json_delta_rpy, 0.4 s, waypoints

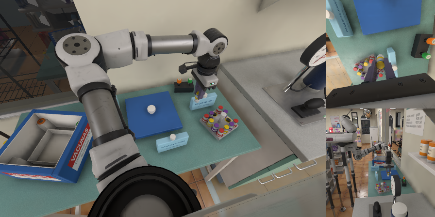R 610 -282 157, 0 0 -100, 100 3 0, 20. Base. Head -16 52. Camera 243 -20 598, 59 -17 -79, -27 -96 0

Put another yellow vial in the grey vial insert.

{"arm": {"position": {"x": -30.3, "y": -89.4, "z": -20.3}, "rotation": {"roll": -0.3, "pitch": -0.1, "yaw": 0.0}, "grip": 0.11}, "base": {"forward": -0.2, "left": 0.0, "turn_left": 0.0}}
